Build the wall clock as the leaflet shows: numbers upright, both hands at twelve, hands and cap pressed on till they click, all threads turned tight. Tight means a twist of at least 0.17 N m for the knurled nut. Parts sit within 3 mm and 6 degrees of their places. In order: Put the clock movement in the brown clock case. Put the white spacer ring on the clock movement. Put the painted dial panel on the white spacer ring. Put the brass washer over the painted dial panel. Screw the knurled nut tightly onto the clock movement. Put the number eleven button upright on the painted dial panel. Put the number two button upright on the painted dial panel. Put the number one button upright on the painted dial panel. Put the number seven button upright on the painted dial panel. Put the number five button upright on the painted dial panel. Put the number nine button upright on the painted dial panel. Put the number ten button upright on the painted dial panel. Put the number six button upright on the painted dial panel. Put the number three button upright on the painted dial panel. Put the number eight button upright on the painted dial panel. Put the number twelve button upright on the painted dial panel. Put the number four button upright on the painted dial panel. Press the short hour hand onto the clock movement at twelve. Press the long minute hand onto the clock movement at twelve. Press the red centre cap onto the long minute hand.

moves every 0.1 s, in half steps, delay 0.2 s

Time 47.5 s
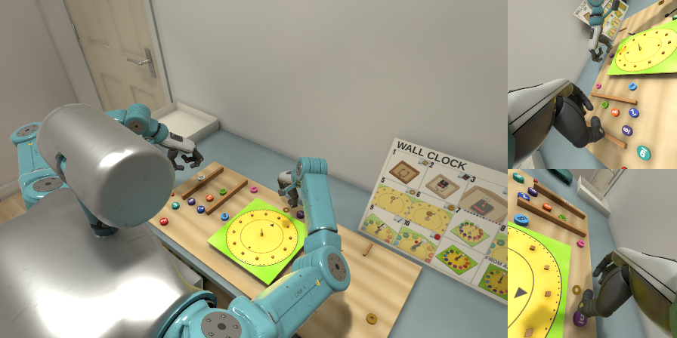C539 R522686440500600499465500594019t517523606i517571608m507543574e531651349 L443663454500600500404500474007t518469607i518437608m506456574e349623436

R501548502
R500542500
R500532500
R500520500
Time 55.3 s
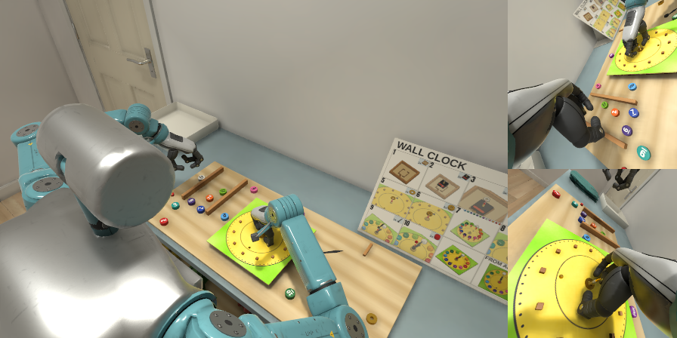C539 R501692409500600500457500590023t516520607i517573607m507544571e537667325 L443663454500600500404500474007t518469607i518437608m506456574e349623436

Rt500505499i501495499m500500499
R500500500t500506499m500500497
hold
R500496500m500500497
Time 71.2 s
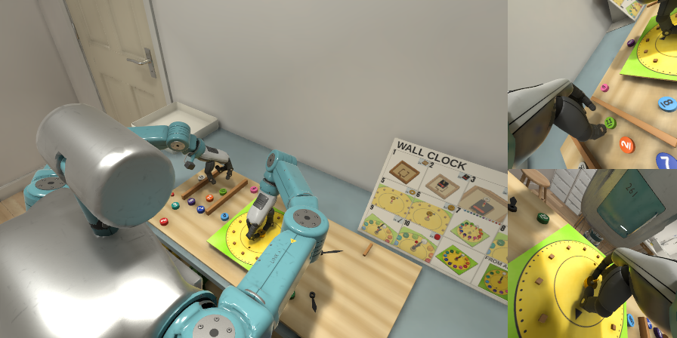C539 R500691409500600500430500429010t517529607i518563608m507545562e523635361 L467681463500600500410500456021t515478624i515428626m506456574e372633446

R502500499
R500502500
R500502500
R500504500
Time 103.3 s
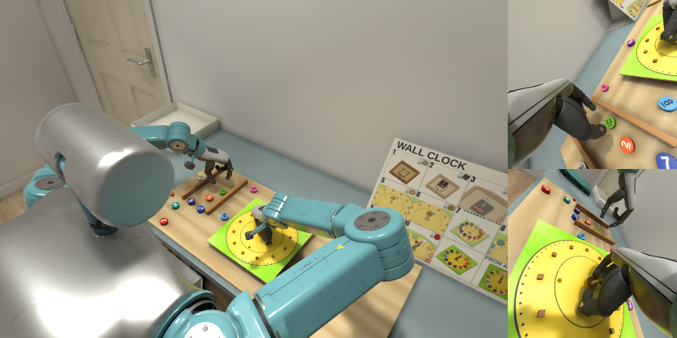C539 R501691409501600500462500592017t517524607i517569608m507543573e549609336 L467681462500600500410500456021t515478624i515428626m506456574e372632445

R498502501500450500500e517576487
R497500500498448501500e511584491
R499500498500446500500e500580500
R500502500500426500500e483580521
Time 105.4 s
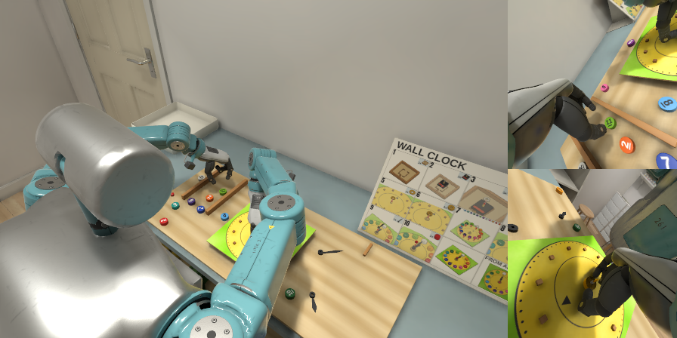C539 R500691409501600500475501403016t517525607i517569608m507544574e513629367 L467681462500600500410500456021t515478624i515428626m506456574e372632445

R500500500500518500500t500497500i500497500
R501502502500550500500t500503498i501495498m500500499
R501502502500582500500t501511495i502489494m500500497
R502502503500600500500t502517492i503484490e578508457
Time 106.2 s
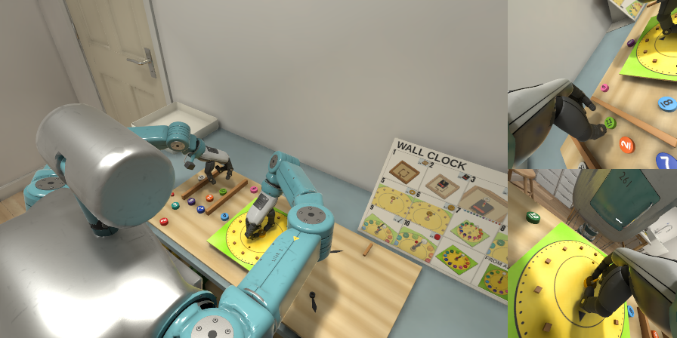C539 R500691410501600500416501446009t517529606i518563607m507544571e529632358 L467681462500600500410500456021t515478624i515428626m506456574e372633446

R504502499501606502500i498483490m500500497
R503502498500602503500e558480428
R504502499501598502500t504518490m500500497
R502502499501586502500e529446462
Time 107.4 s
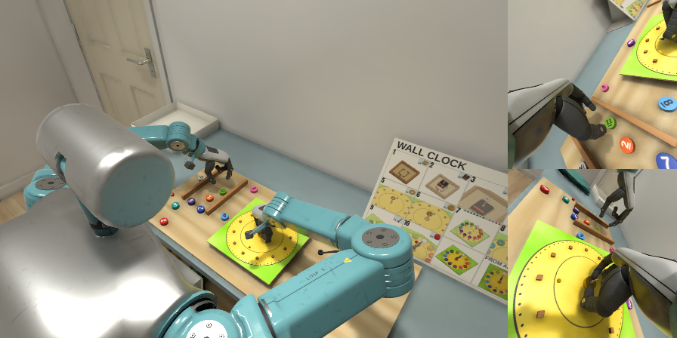C539 R501691409501600500472500596009t517530607i518563609m507545563e552618333 L467681462500600500410500456021t515478624i515428626m506456574e372633446

R500502500500606500500
R500502500502606499500e449532568
R500502500502606499500
R500502500499606498500
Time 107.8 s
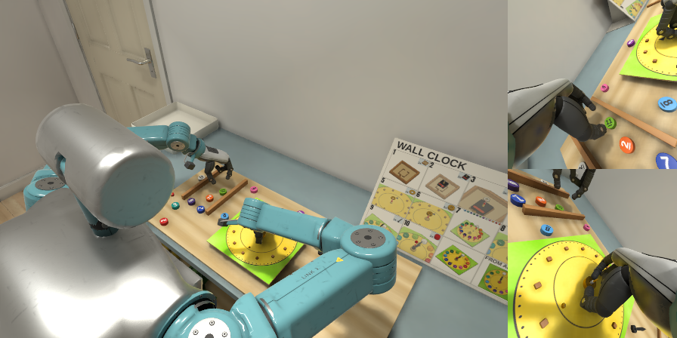C539 R501691409500600500539500592009t517530607i518563609m507545563e547625340 L467681462500600500410500456021t515478624i515428626m506456574e372633446

R500502500497606500500e429516565
R500502500499604498500e431496561
R500502500499596498500
R500502500499578498500t504517491e452518532
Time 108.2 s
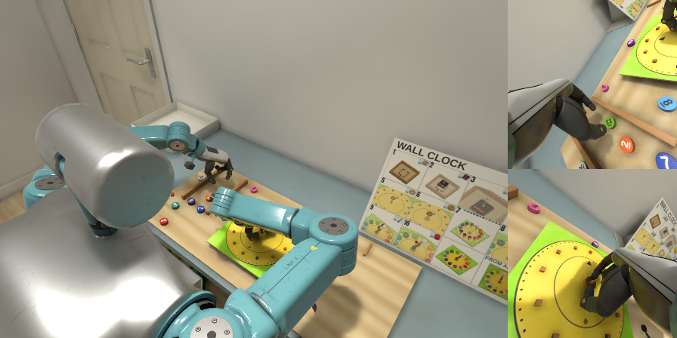C539 R501691408499600500592500539009t517530607i518563609m507545563e534631354 L467681462500600500410500456021t515478624i515428626m506456574e372632445

R501502502499546498500
hold
hold
R501500502500500500500
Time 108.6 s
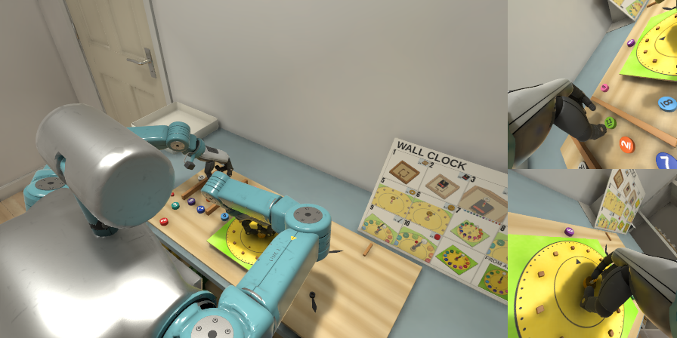C539 R501691408501600501599499486009t517530607i518563609m507545563e525632361 L467681462500600500410500456021t515478624i515428626m506456574e372633446

hold
hold
hold
hold
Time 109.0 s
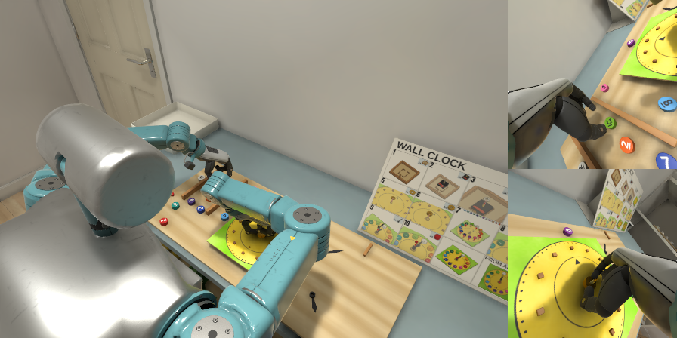C539 R501691408501600502599499485009t517530607i518563609m507545563e525632361 L467681462500600500410500456021t515478624i515428626m506456574e372633446

R501502502497496500500t502510495i501489494
R504502502496488501500t500501500i500499500e504486499
R504502502496468501500t500499500i500501500
R504502502498444501500t500498500i500502500
R504502502498418501500t500497500i500502500e550468469
R504502499497398500500i500502500
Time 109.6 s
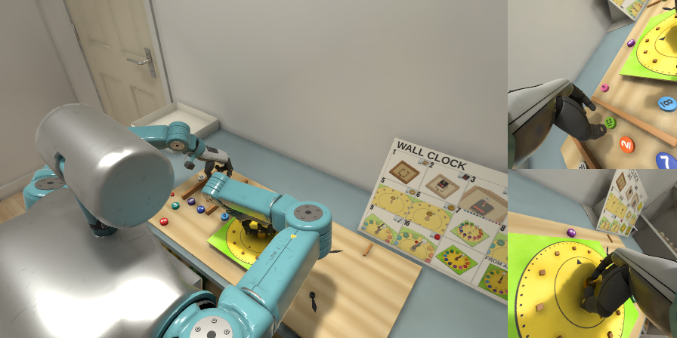C539 R501691408501600501600499496010t517529607i517564609m507545563e526630360 L467681462500600500410501456021t515478624i515428626m506456574e372633446

R502500499497390500500t500494501i500505499m500499504e566462444
R502500499497390500500m500499506
R501500502497390500500t500498499i500502499m500500507e560468431
R501500502498390501500t500502499m500500506
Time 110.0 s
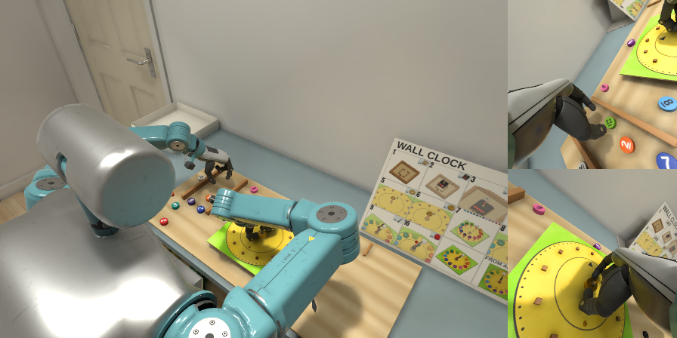C539 R501691409501600501580499560015t517525607i517567609m507544563e538623352 L467681463500600500410500456021t515478624i515428626m506456574e372633446

R500500500498390501500m499500505e544468436
R500500500498392501500m499500504
R501498502501414502500
R501496504501440502500m500500501e498462497
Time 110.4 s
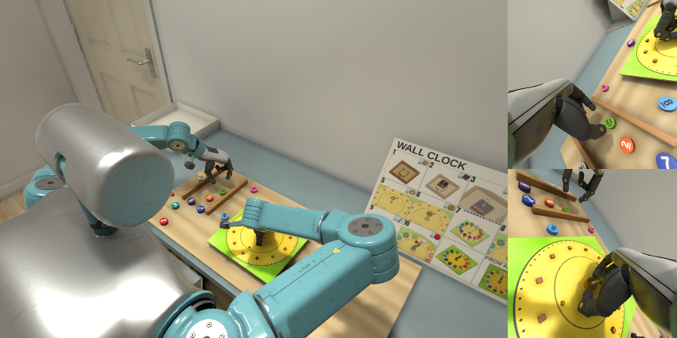C539 R501691409501600499512501599017t517524607i517569608m507544572e549617338 L467681462500600500410500456021t515478624i515428626m506456574e372633445

R500498503500452500500
R500498503500454500500
R502500503500454500500e498504504
R501500504500452500500e512550493
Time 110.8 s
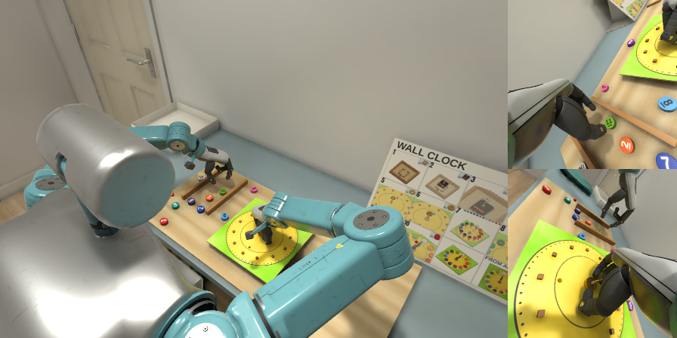C539 R501691409501600500461501592016t517525607i517569608m506544574e549609336 L467681462500600500410500456021t515478624i515428626m506456574e372633446

R498502501498448501500e517580487
R499500498500446500500e509584493
R499500498500442500500e498584501
R500500500500422500500e478578524
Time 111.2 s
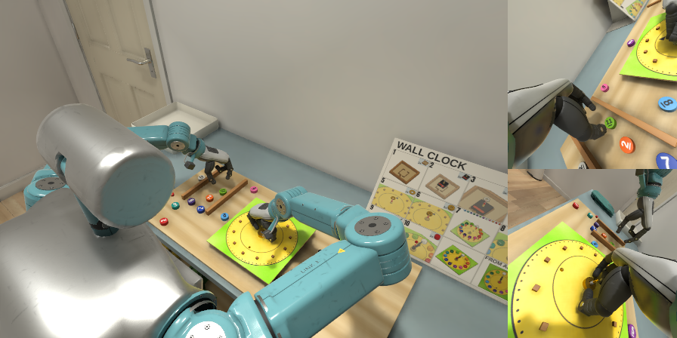C539 R501691410501600500432501573016t517525607i517569608m506544574e550616336 L467681462500600500410500456021t515478624i515428626m506456574e372633446

R498502501500402500500
R496500501500392500500
R494500499499388498500
R496500498499388498500
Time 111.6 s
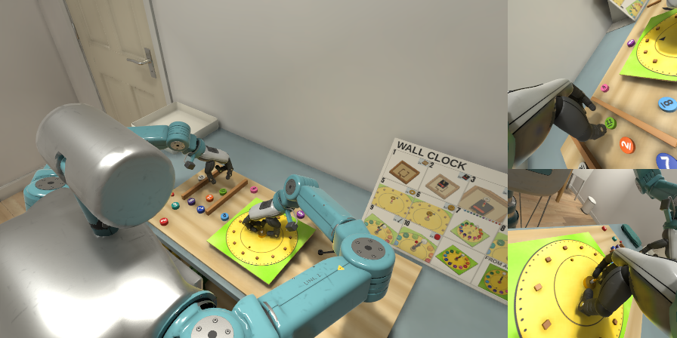C539 R501691410500600500403500526016t517525607i517569608m506544574e546631340 L467681462500600500410500456021t515478624i515428626m506456574e372632445

R496500498499390498500e408488584
R497500500500390497500
R500500500501392494500
R502498499501402494500
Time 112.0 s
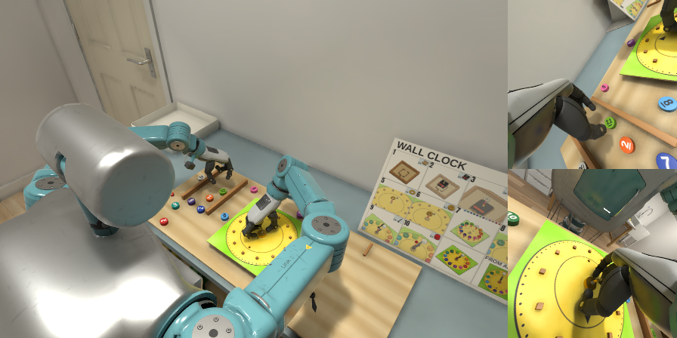C539 R500691409499600500415499448016t517525607i517569608m506544574e530633357 L467681462500600500410500456021t515478624i515428626m506456574e372633446

R502498499499420496500
R501500502499454496500e467486516
R501500502
hold
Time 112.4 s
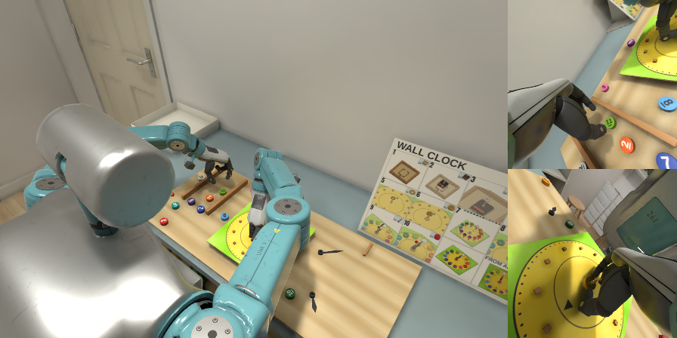C539 R500691409499600500469500405016t517525607i517569608m506544574e514631366 L467681462500600500410500456021t515478624i515428626m506456574e372633446

R501500502502500499500
Rt500503500i500496500
R500500500502502499500t500505500i500495500
R500502500502506499500i500495500
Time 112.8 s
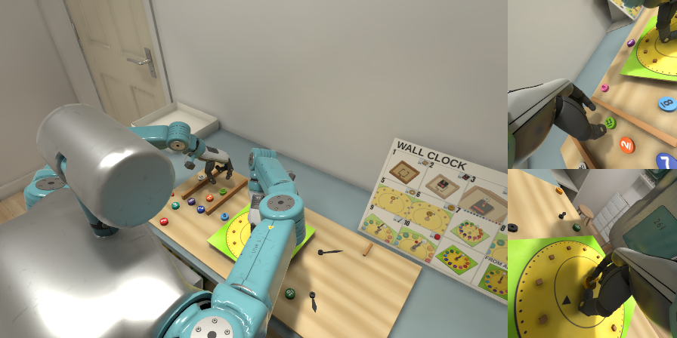C539 R500691409500600500475500403016t517525607i517569608m506544574e513630367 L467681462500600500410500456021t515478624i515428626m506456574e372633446

R500502500500510500500i500495500
R500500500500522500500i500499500
R501500502501556502500t501501498i501496498
R501502502501588502500t501508495i502489494m500500497
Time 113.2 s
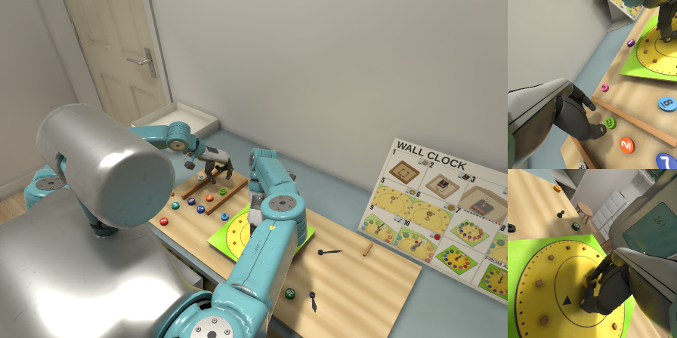C539 R500691409501600501472501404010t517529607i517564608m506544574e514630367 L467681462500600500410500456021t515478624i515428626m506456574e372633446

R502502503501602502500t502515492i503484490e580510453
R502500503501606502500t502516493i503483491m500500497
R504500502500606503500t502517492i504482490m500500497
R503500500500606503500t501517492m500500497e584504422
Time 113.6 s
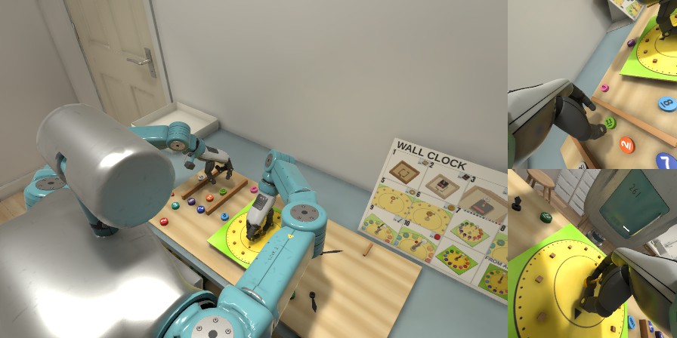C539 R500691409501600501426502433009t518530606i518564607m506544572e525632361 L467681462500600500410500456021t515478624i515428626m506456574e372633446

R503500500501606502500i504482490m500500497
R503500500501604502500m500500497
R504500499502600503500e553478428
R503500500501596502500m500500497e540454447
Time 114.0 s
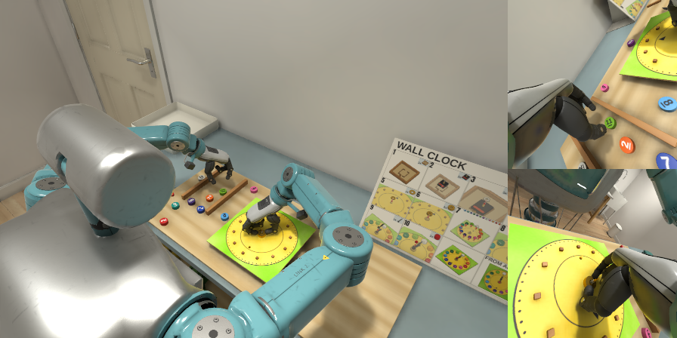C539 R501691410502600501400502504009t519530606i518563608m506544568e543632345 L467681462500600500410500456021t515478624i515428626m506456574e372633446

R502500499501584502500
R502500499501570502500e514448482
R500500497501564502500i504482489m500501498e504444495
R500502497501564502500
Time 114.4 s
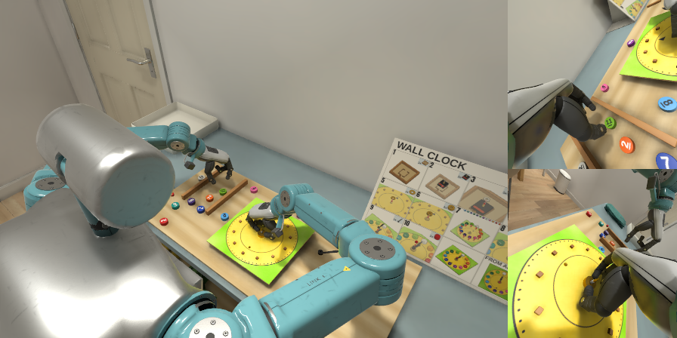C539 R501691410502600500426501567009t519530606i518563608m506544565e551625334 L467681462500600500410500456021t515478624i515428626m506456574e372633446

R498502497500564503500
R499502498500566503500
R500502500501576502500
R500500500503592500500e485536527
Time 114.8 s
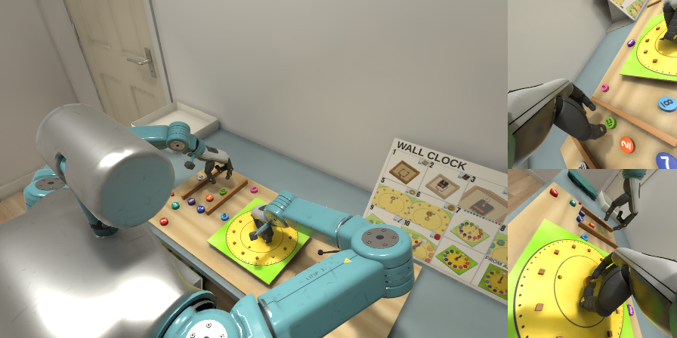C539 R501691409501600500464500593009t519530606i518563608m506545563e552618333 L467681462500600500410500456021t515478624i515428626m506456574e372633446

R500500500503602500500
R500500500500606500500e456532561
R499500498500606500500
R497500500500606500500e438530570
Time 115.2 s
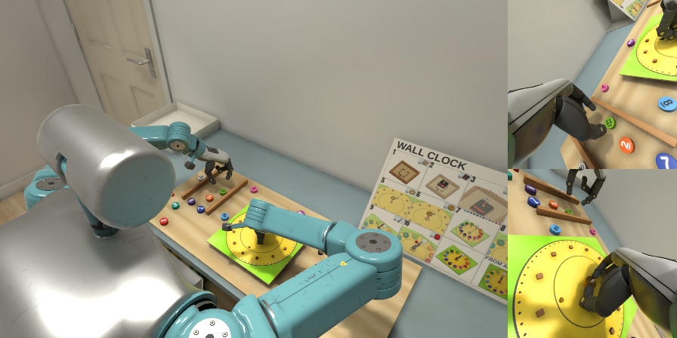C539 R502691409500600501526499597009t519530606i518563608m506545563e549625338 L467681462500600500410500456021t515478624i515428626m506456574e372633446

R497500500500606500500
R497502500499608498500e429508565
R498500501499602498500e431498558
R498500501499592498500
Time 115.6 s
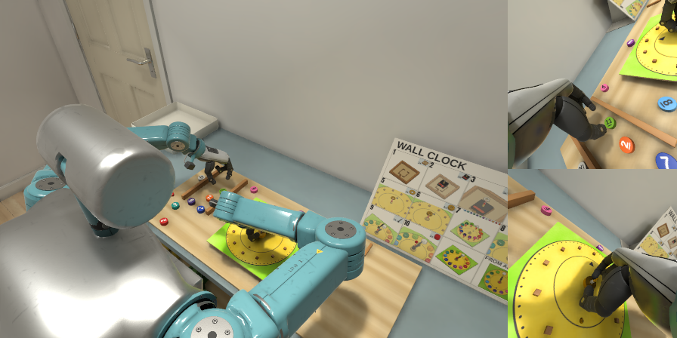C539 R501691408500600501586500551009t518530606i518563609m506545563e537632351 L467681462500600500410500456021t515478624i515428626m506456574e372633446

R498500501500568500500e458512527
R501500502500536500500
R501500502
R501502502497502500500
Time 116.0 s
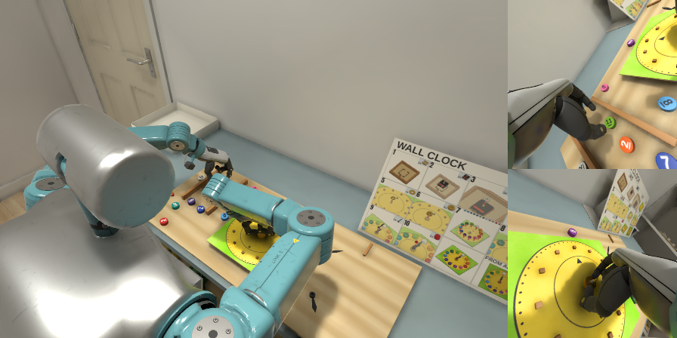C539 R501691408500600502599500489009t518530606i518563609m506545563e526633360 L467681462500600500410500456021t515478624i515428626m506456574e372633446

hold
hold
R500500500500500500500
Rt500517492i504481488
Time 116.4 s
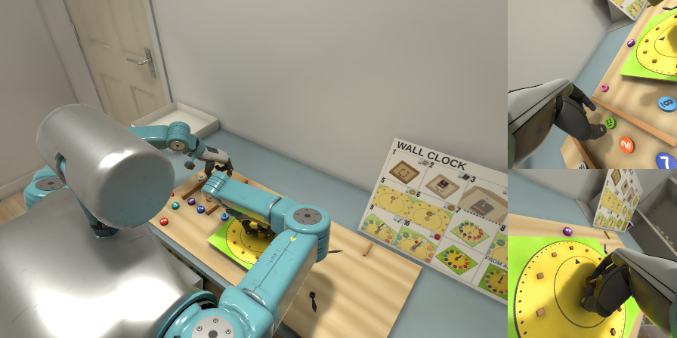C539 R501691408501600501599499485009t518530606i518563609m506545563e525633361 L467681462500600500410501456021t515478624i515428626m506456574e372633446

hold
hold
R500500500500500500500
hold
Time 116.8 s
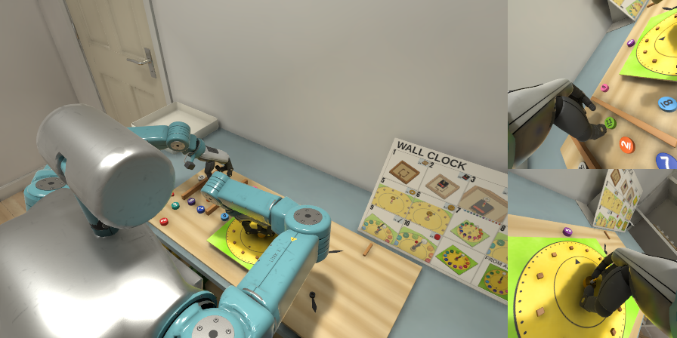C539 R501691408501600502599499485009t518530607i518563609m506545563e525633360 L467681462500600500410500456021t515478624i515428626m506456574e372633446

hold
hold
R501502502496496501500t500513494i502485491
R501502502494488502500t500505498i501494497e503484500
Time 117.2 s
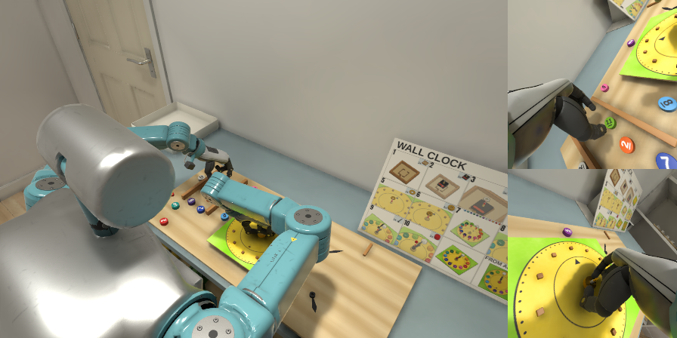C539 R501691408501600503599499485009t518530607i518563609m506545563e525633360 L467681462500600500410500456021t515478624i515428626m506456574e372633446

R503500500496466501500t500499500i501500500
R504500502497442500500t500498500i500501500
R504502502497418500500t500498500i500503500
R503502500497400500500t500497500i500503500e558462458
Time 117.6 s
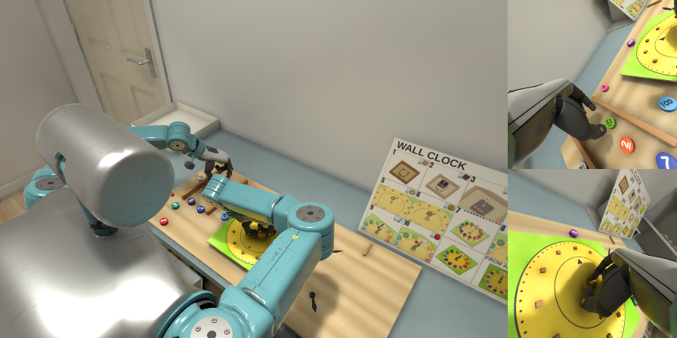C539 R501691408501600502600499502010t518529607i518563609m506545563e527630360 L467681463500600500410500456021t515478624i515428626m506456574e372633446

R502500499497392500500t499495501i499506500m500500502
R502500499497390500500t499495501i499504500m500499506e567464436
R501500502498390501500t499498499i499502499
R501500502498390501500t500501499i500500499m500500506e555470430
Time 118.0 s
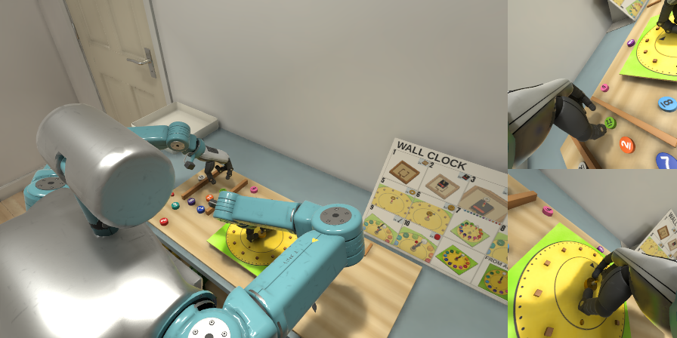C539 R501691409501600501573499568017t517525607i517569609m506545564e538624351 L467681462500600500410500456021t515478624i515428626m506456574e372633446

R501500502500390500500m500500506
R498500501500394500500e526460455
R500500503498416501500m500500503
R502498503500440503500
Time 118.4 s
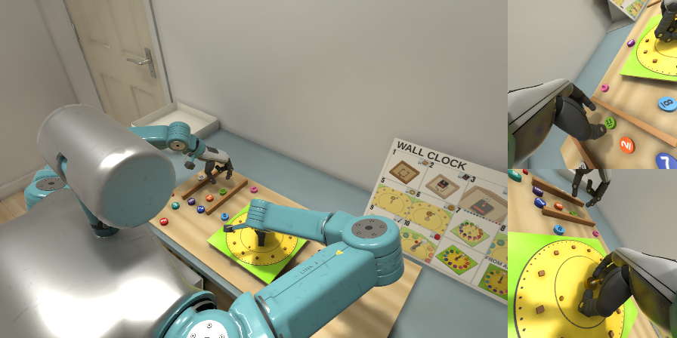C539 R501691409501600500502500600017t517524607i517569608m506544572e549617338 L467681462500600500410501456021t515478624i515428626m506456574e372633446

R501500502500452503500
R501498502500456500500
R500498503502456499500e495492506
R498498504500452500500e511542494
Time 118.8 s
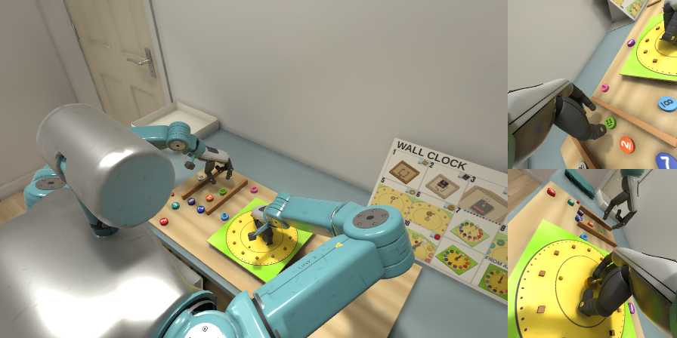C539 R501691409500600500458500591017t517525606i517569608m506544574e549609336 L467681462500600500410500456021t515478624i515428626m506456574e372633446

R500500503500450500500e519578485
R500500500500448500500e511584491
R499502498500446500500e500580500
R497502500499426498500e483580521
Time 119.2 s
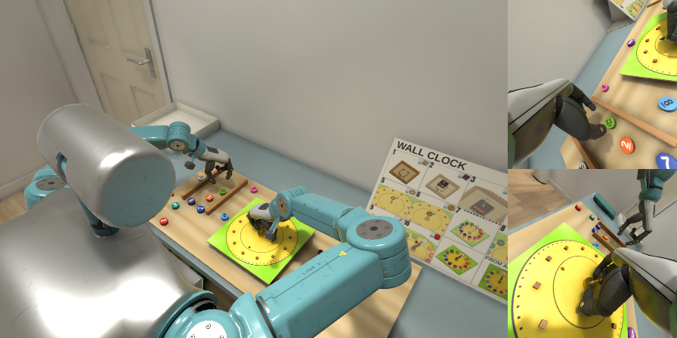C539 R501691410501600501429500571017t517525606i517569608m506544574e550615335 L467681462500600500410500456021t515478624i515428626m506456574e372633446

R497502500499404498500
R497500500500392500500
R496498501500390500500
R497500500499390498500e418498586
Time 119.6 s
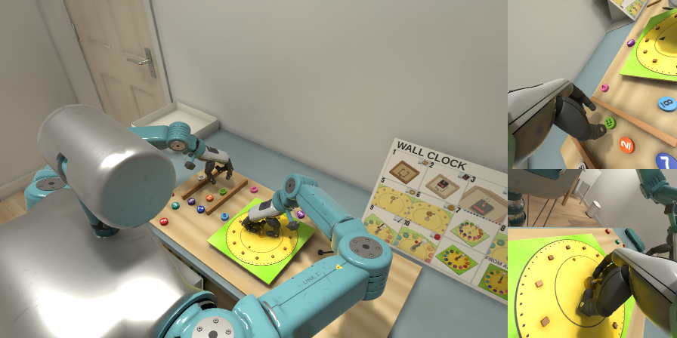C539 R501691410500600501402500519017t517525606i517569608m506544574e547631340 L467681463500600500410500456021t515478624i515428626m506456574e372633446

R497502500499390496500
R497500500499390496500
R499500498499390496500e404484562
R499498498499400496500
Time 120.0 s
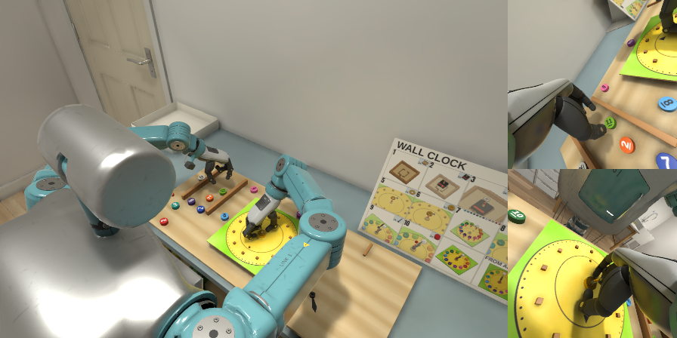C539 R500691409499600501418500443017t517525606i517569608m506544574e531633356 L467681463500600500410500456021t515478624i515428626m506456574e372633446

R502498499501414494500
R503500500502446496500
hold
R501498502500496497500
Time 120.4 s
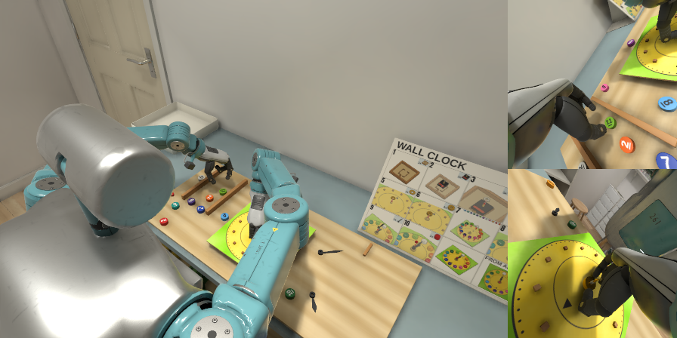C539 R500691409499600501472500404017t517525606i517569608m506544574e515631366 L467681463500600500410500456021t515478624i515428626m506456574e372633446

hold
R500500500t500502500i500498500
R500502500499502498500t501505500i501495500
R501502502499506498500
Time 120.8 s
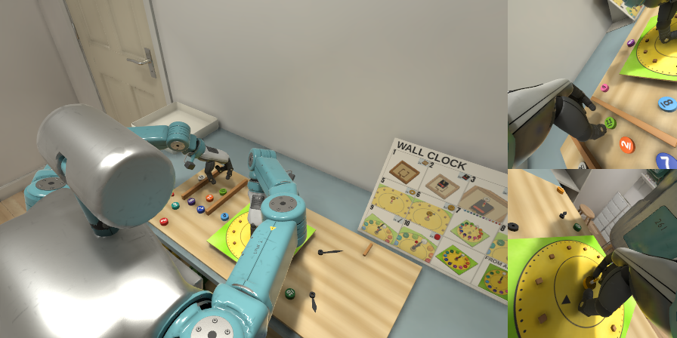C539 R500691409500600501476501403017t517525606i517569608m506544574e514630367 L467681462500600500410500456021t515478624i515428626m506456574e372633446

R501500502499510498500i500495500
R500500500500518500500t500497500i500499500
R501500502500548500500t500503498i501494497m500500499
R501502502500582500500t501511495i503488494m500500497e555504473
